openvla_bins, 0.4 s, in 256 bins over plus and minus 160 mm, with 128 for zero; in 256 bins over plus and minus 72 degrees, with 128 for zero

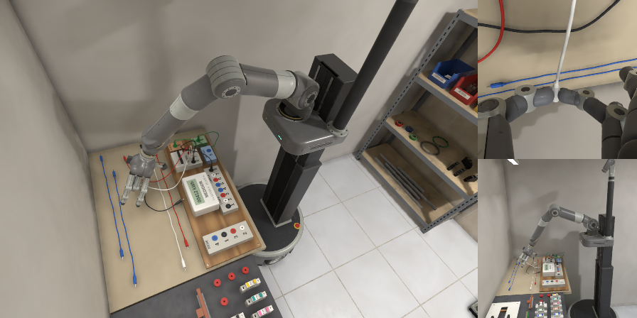R -465 112 1144, -53 70 48, 25 67 -70, 4, tips 0 -16 159, 30 95 175, 0 11 161, -30 96 176. Base. Camera 1952, 11 -64 -76

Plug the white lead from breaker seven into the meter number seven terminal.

191 101 99 146 121 131 0 128 133 125 128 128 128 128 121 122 128 127 128 128 128 128
